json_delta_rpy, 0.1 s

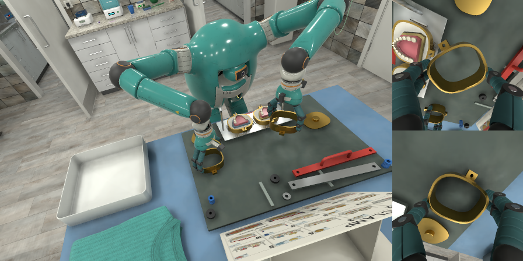R 497 -287 40, -1 -1 -100, 47 -88 0, 99, tips 0 -59 146, 12 57 147, -12 58 147. L 516 20 111, 0 -1 -100, 97 25 0, 99, tips 0 59 146, 12 -57 147, -12 -58 147. Base. Camera 988 -393 686, -71 12 -70, 33 93 -18

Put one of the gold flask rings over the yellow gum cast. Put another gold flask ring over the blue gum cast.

{"right": {"grip": 0.67}, "left": {"position": {"x": -24.8, "y": 0.6, "z": 0.9}, "rotation": {"roll": 0.1, "pitch": 0.0, "yaw": 8.0}, "grip": 0.67}}
